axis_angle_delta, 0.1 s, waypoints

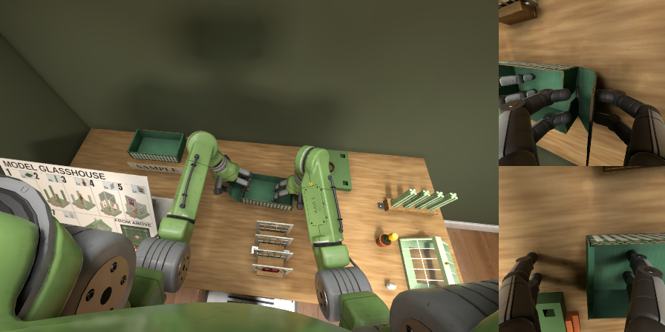R 429 -110 793, 0 1 -100, 3 100 1, 126, tips 18 -74 147, 18 74 147, -18 74 146, -18 -74 147. L 435 96 811, -1 -37 -93, 2 93 -37, 30, tips 18 24 131, 18 -22 131, -18 -23 131, -18 24 131. Base. Head 8 60. Camera 95 9 1563, 49 7 -87, 14 -99 0

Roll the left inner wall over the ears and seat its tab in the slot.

right position: -0.2 -0.1 -0.9; rotation: -0.99 0.05 0.09 2.3; gripper: 11.7; thumb: 0.0 0.1 0.0; index: 0.0 -0.7 0.2; middle: 0.0 -0.1 0.0; ring: 0.0 0.2 0.1
left position: -0.1 -2.5 2.0; rotation: 0.97 0.20 -0.15 0.7; gripper: 3.1; thumb: 0.0 0.0 -0.1; index: 0.0 0.0 0.0; middle: 0.0 0.0 0.0; ring: 0.0 -0.2 -0.1
base: 0.0 0.0 0.0
head: 0.0 -0.2
